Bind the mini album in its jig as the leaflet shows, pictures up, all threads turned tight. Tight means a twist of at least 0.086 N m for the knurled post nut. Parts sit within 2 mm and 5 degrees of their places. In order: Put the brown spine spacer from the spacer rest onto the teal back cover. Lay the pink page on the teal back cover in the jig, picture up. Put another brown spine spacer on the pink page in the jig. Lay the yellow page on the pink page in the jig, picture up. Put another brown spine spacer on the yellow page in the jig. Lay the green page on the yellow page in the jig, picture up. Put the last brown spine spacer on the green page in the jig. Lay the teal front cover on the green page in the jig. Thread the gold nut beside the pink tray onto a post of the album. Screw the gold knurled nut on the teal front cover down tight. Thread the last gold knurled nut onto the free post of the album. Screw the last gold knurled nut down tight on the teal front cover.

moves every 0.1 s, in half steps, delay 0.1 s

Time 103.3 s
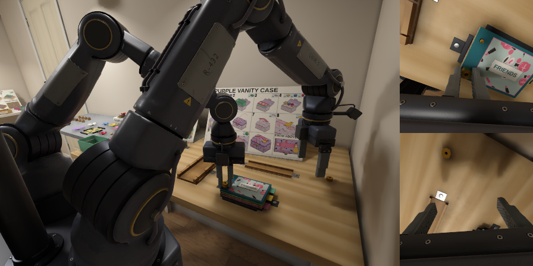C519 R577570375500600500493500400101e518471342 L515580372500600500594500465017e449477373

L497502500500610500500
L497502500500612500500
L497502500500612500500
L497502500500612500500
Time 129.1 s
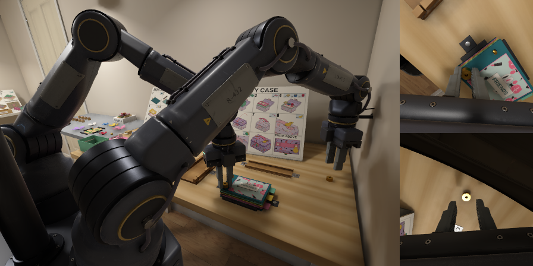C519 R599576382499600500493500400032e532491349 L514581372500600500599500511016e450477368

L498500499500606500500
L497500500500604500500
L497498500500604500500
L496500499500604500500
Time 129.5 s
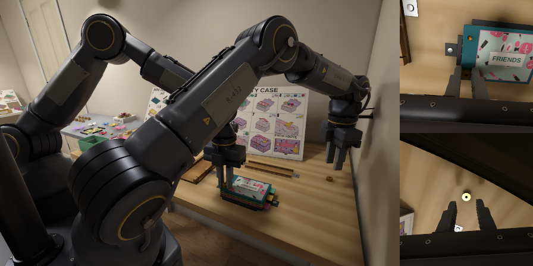C519 R599575382500600500493500400032e532491349 L515581372500600500572500430016e449478378

L496500499500606500500
L497500500500604500500
L497500500500606500500
L498500499500606500500
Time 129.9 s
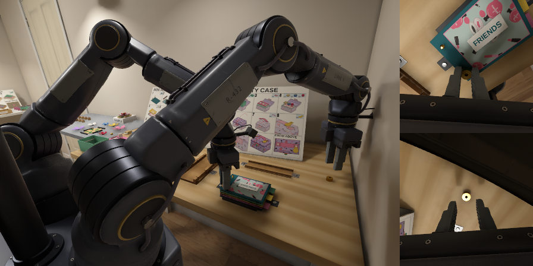C519 R599575382500600500493500400032e532490349 L514581372500600500511500401016e449480384

L498500499500604500500
L498500499500608500500
L497500500500606500500
L497500500500606500500
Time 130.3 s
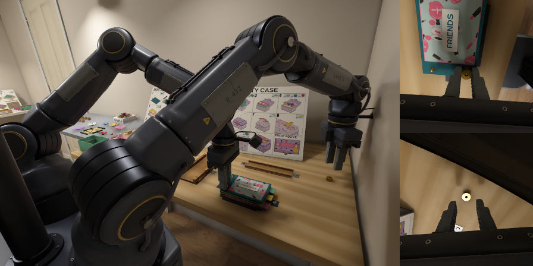C519 R599575382500600500493500400032e532491349 L515581372500600500430500429016e449484393

L496500499500606500500
L496500499500606500500
L497500497500606500500
L498500499500606500500
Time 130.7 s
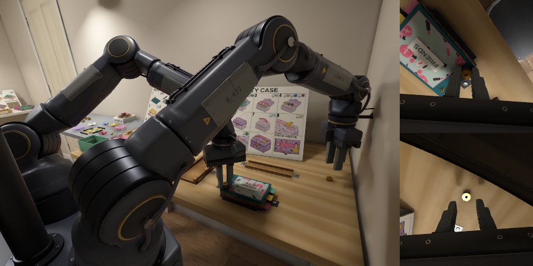C519 R599575382500600500493500400032e532491349 L514581372500600500400500490016e449486398

L498500499500606500500
L497500500500604500500
L497500500500604500500
L498500499500606500500
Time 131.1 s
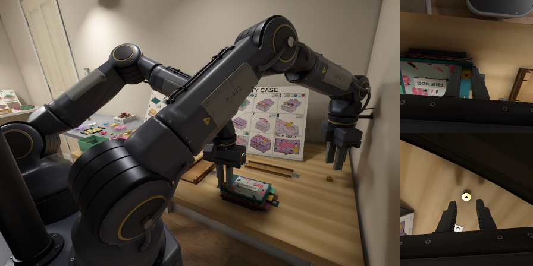C519 R599575382500600500493500400032e532490349 L515581373500600501429500570016e449492404

L497500497500608500500e503530527
L497500497499598502500
L498500499499562502500
L498500499500524500500
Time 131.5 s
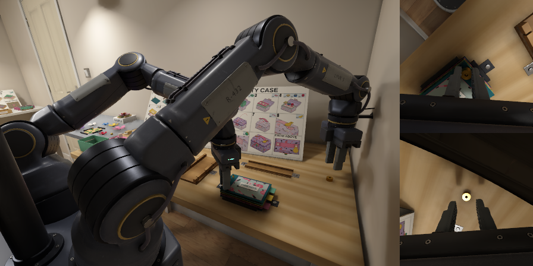C519 R599575382500600500493500400032e532490349 L515581373500600500494500600016e450497408

hold
hold
L497500497498502499514
hold
L497500497500500500500
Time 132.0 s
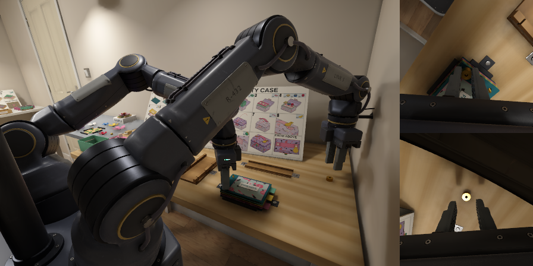C519 R599575382500600500493500400032e532490349 L515581373500600500498500600016e450497409

hold
hold
hold
R496508499500500500496 L499490502
R496528499 L497478500
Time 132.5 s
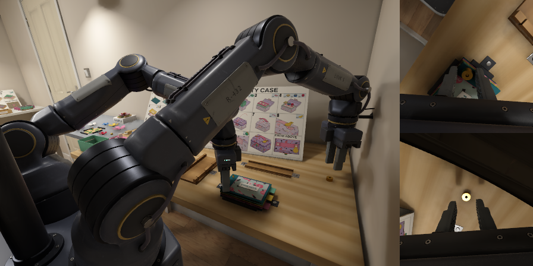C519 R599576382500600500493500400032e532491349 L514581372500600500498500600030e450496408

R494542500 L497476500
R494544500 L497486500
R496534499
R496530499
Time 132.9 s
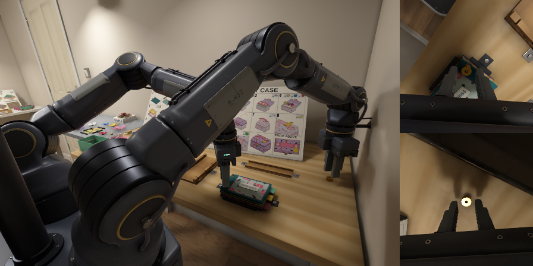C519 R598584382499600500493500400028e533494351 L514578373500600500498500600030e449495408

R497518500
hold
R498498499
hold
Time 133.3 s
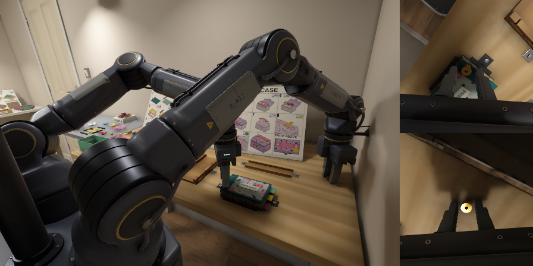C519 R598588382500600500493500400028e534495351 L514578373500600500498500600030e449495408

hold
R497498500500500500493 L498498499
hold
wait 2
R497498497498500499493
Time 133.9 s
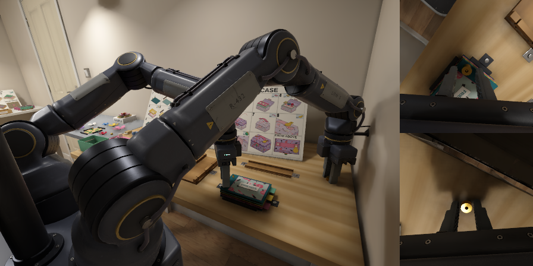C519 R598588382499600500493500400021e534495351 L515578372500600500498500600030e449495408

R497498497498500499493
R498498499500500500493
hold
R497498500500500500493
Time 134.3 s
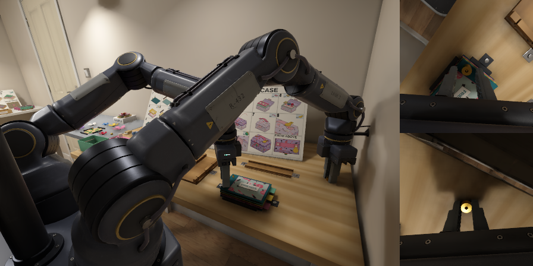C519 R598588382500600500493500400017e534495351 L515578372500600500498500600030e449495408

hold
hold
hold
R496480499 L480482504
R490460499501496498500 L462466510
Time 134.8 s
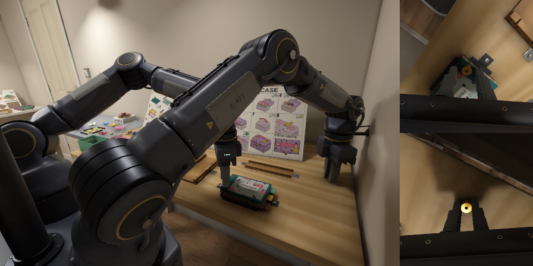C519 R598588382499600500493500400016e534495351 L514577372500600500498500600030e448494409

R483452498501478498500 L436470519
R476454500500456500500 L415484525
R465456501500428500500 L404492528
R452458501500408500500e476456479 L406492527
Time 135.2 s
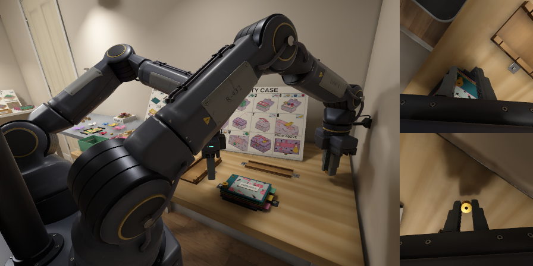C519 R594579382500600500517500401016e530486347 L500572377500600500498500600030e435485416

R443468501500400500500 L406492527
R438480502500396500500 L407492528
R433488501500396500500 L407492528
R431492501500394500500 L408494527
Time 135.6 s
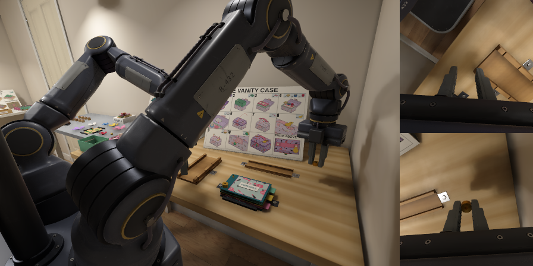C519 R584573382500600500573500432016e526479343 L482571382500600500498500600030e422480420

R431494501500396500500 L422494523
R431496501500394500500 L440496517
R432496502500396500500 L467498508
R433496501500398500500
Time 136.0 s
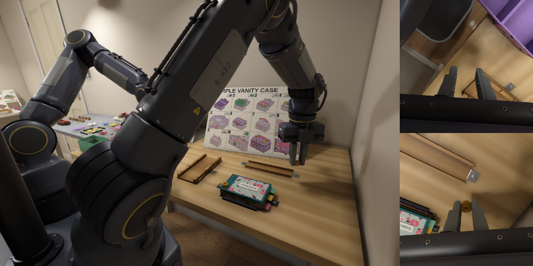C519 R568572382500600500599500514016e521471334 L465570388500600500498500600030e405474422

R431496501500396500500 L497498500
R433496501500398500500
R432496499500398500500
R433496501500398500500
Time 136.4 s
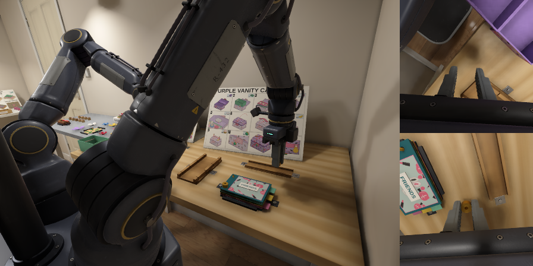C519 R553572383500600500561500579016e519467328 L464570388500600500498500600030e405474422

R431496501500396500500
R432496502500396500500
R431496501500394500500
R433496501500396500500
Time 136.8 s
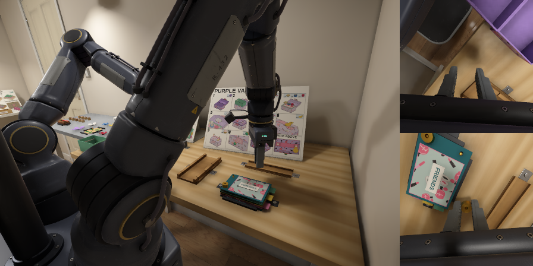C519 R539571383500600500487500599016e518465324 L464570388500600500498500600030e405474422

R438496502499396502500
R445498500499400502500
R452498501502418501500
R460496500502442501500
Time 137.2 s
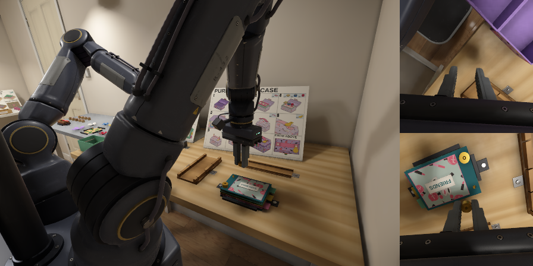C519 R527571384500600500428500569016e518465322 L465570388500600500498500600030e405474422

R476496500500468500500
R490498499
hold
hold
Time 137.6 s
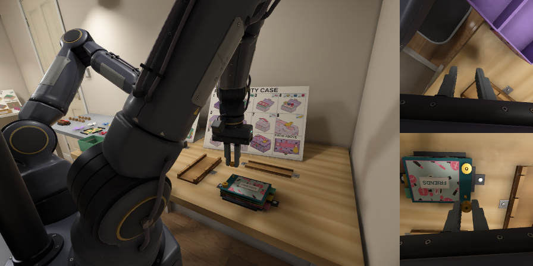C519 R522571384500600500412500547016e517465321 L465570388500600500498500600030e405474422

hold
R498508499
R498518499
R500522500
R500520500
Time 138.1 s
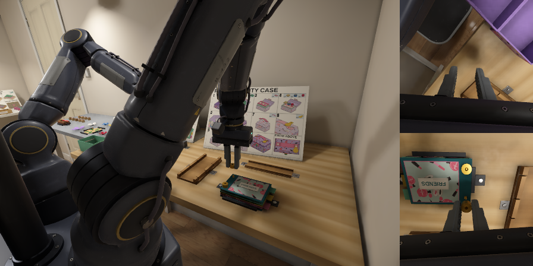C519 R522573384500600500412500547016e519466323 L465570388500600500498500600030e405474422

R498520499
R498518499
R498516499
R498512499
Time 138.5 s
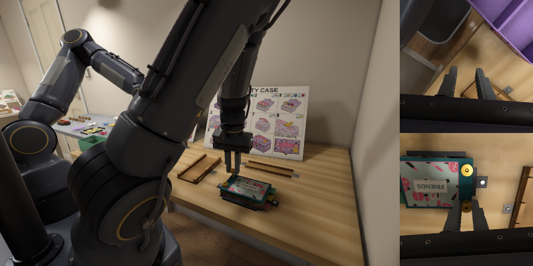C519 R522578384500600500412500547016e520467325 L465570388500600500498500600030e405474422

R497508500
R499504502
R497500500
R497502497
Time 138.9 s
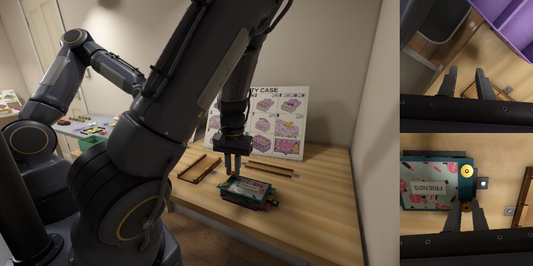C519 R522579384500600500412500547016e521468326 L464570388500600500498500600030e405474422

hold
R500504497
R500506497
R497506500
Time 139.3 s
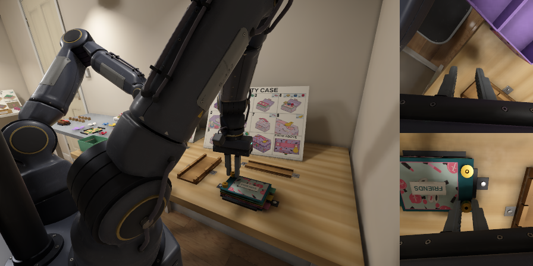C519 R522580384500600500412500547016e521468326 L465570388500600500498500600030e405474422

hold
R497502500
hold
hold
R497502500500546500500e487492512
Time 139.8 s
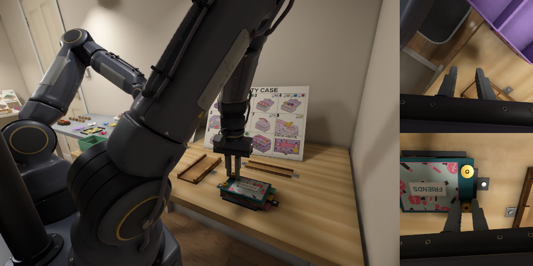C519 R522580384500600500412500547016e521468327 L464570388500600500498500600030e405474422

R497502500500592500500
R497502500500610500500
R497502500500612500500
R497502500500612500500
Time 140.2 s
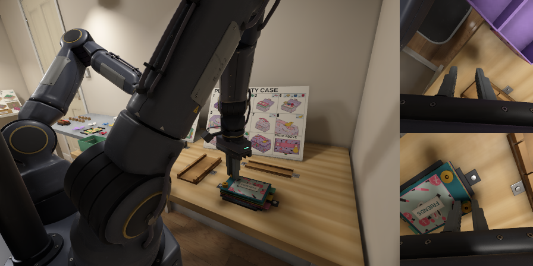C519 R522580384500600500466500594016e516466330 L464570388500600500498500600030e405474422

R497502500500614500500
R497502500500614500500
R497502500500614500500
R498502499500612500500
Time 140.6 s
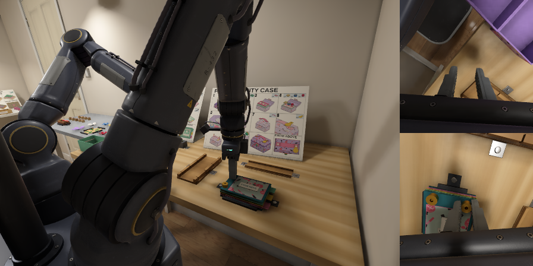C519 R522580384500600500548500588016e511463333 L464570388500600500498500600030e405474422

R498502499500614500500
R498502499500614500500
R497502500500614500500
R497502500500612500500e468494525
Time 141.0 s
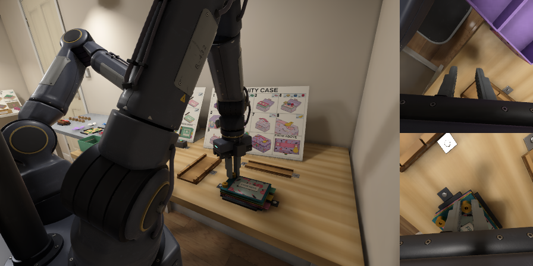C519 R522580384500600500597500523016e506462336 L464570388500600500498500600030e405474422

R498502499500614500500
R498502499500614500500
R498502499500614500500
R498502499500614500500
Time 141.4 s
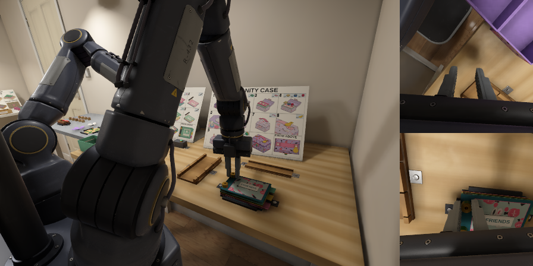C519 R522580384500600500588500453016e501461340 L464570388500600500498500600030e405474422

R498502499500614500500
R498502499502614501500
R498502499502612501500
R498502499500614500500e457506534
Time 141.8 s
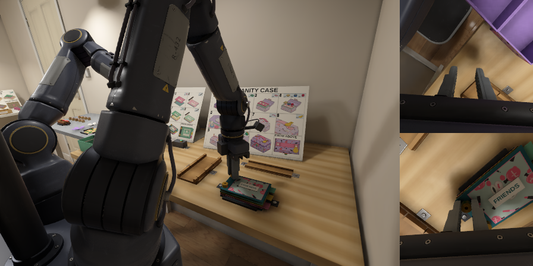C519 R522580384500600500514500401016e492460346 L464570388500600500498500600030e405474422

R498502499500616500500
R498502499500614500500
R498502499500614500500
R498500499500612500500
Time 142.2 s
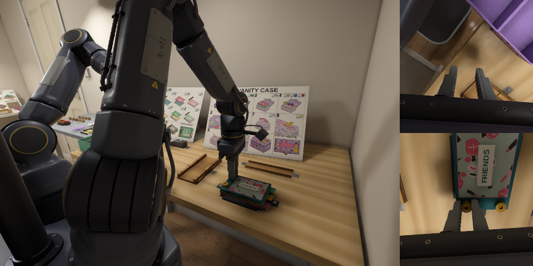C519 R522581384500600500444500417016e485461351 L464570388500600500498500600030e405474422

R498500499500614500500
R498500499500614500500
R498500499500614500500
R498500499500614500500
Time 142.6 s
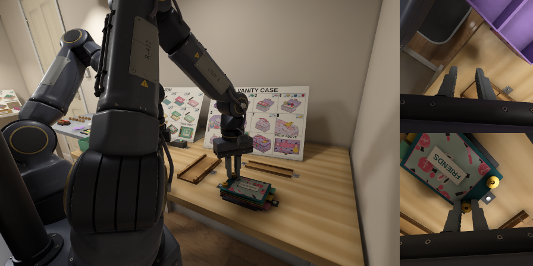C519 R522581384500600500400500497016e473466359 L464570388500600500498500600030e405474422

R498500499500614500500
R497500500499610502500
R497500500499604502500
R498500499500568500500
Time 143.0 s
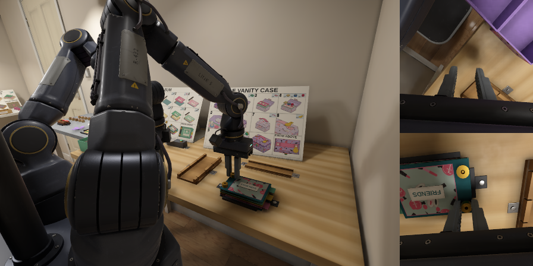C519 R522581384500600500430500572016e464472367 L464570388500600500498500600030e405474422

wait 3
R498500499500500500500
R498500499500500500510
R498500499500500500508
hold
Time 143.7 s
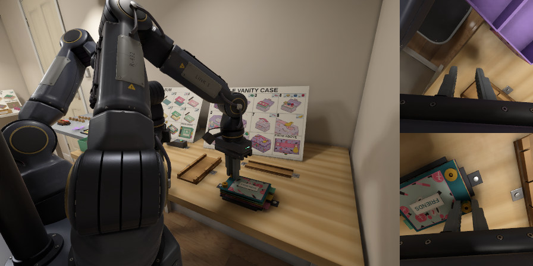C519 R522581384500600500438500579016e463473368 L464570388500600500498500600030e405474422

hold
hold
hold
R500498497500492500500
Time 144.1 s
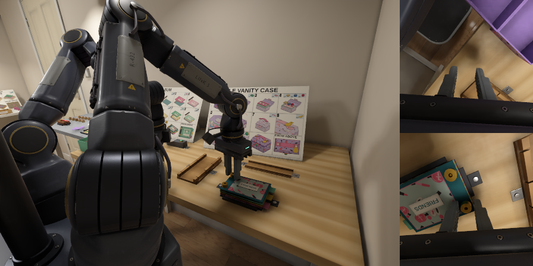C519 R522581384500600500438500579024e463473368 L464570388500600500498500600030e405474422

R500500497500454500500
R498500499500414500500
R498498499500394500500
R500498500500390500500
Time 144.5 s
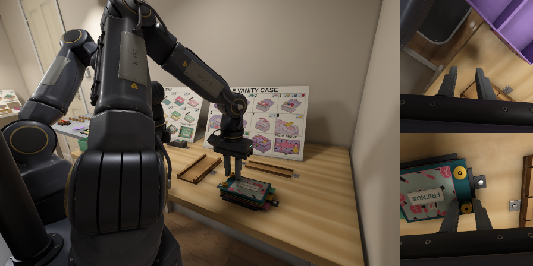C519 R522581384500600500411500545024e469468363 L464570388500600500498500600030e405474422

R500498500500390500500
R498498499500392500500
R498498499502390501500
R500498497502390501500
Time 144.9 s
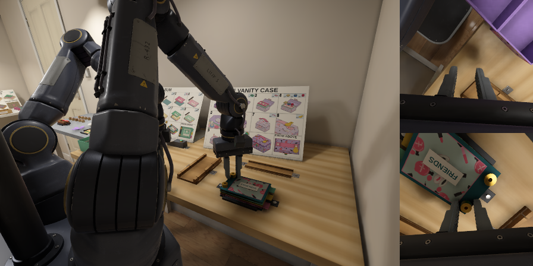C519 R522581384500600500407500464024e479463356 L464570388500600500498500600030e405474422

R500498497500392500500
R498500499500390500500
R498500499500390500500
R498498499500392500500
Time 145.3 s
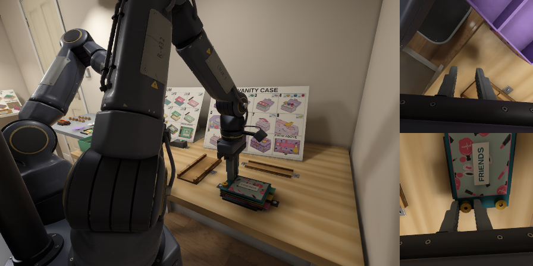C519 R522581384500600500463500407024e488461349 L464570388500600500498500600030e405474422

R498498499500390500500e532496478
R498498499500388500500
R498500499500392500500
R500498497502390501500
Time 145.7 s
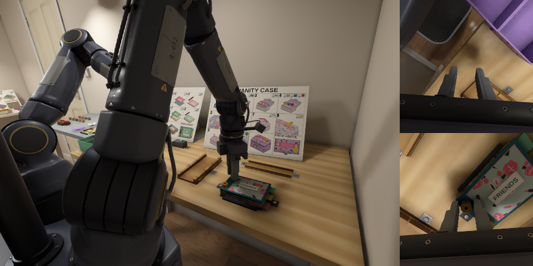C519 R522581384500600500542500409024e495461344 L464570388500600500498500600030e405474422

R498498499502388501500
R498498499500390500500
R498500499500392500500
R498500499500390500500
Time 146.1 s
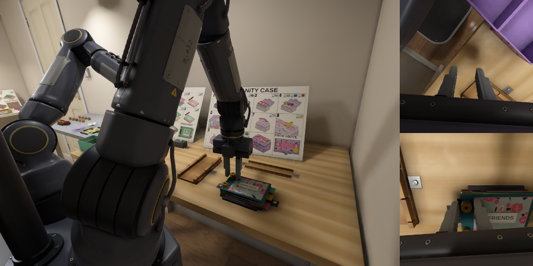C519 R522581384500600500595500469024e503461339 L464570388500600500498500600030e405474422

R498498499500388500500
R498498499501390498500
R500498500501390498500
R498500499500388500500
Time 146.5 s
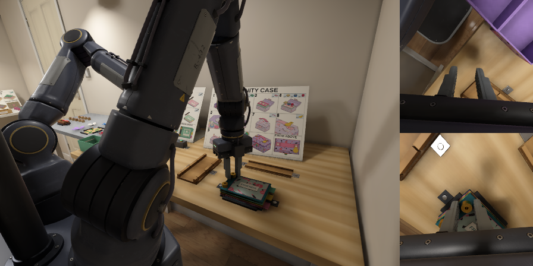C519 R522581384500600500587500549024e509463334 L464570388500600500498500600030e405474422

R498498499500388500500
R498498499500390500500
R498500499500390500500e519508490
R498500499500390500500
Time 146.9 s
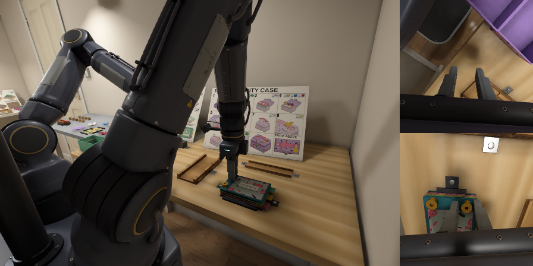C519 R522581384500600500522500598024e514465331 L464570388500600500498500600030e405474422

R498498499500392500500
R498498499500388500500
R498500499500388500500
R498500499500390500500
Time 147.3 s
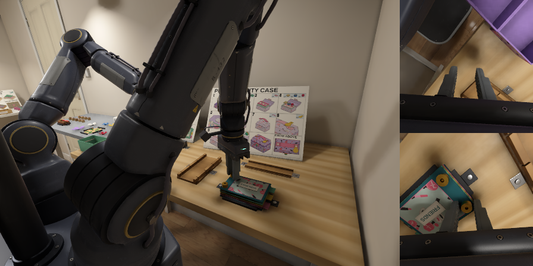C519 R522581384500600500443500582024e519467328 L465570388500600500498500600030e405474422

R498498499502390501500
R498498499502396501500
R498498499500434500500
hold
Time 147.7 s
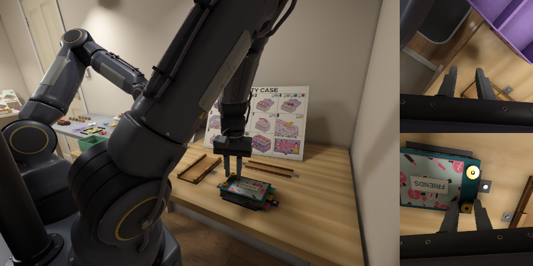C519 R522581384499600500402500520024e523469326 L465570388500600500498500600030e405474422

hold
R498500499500500500489
hold
hold
hold
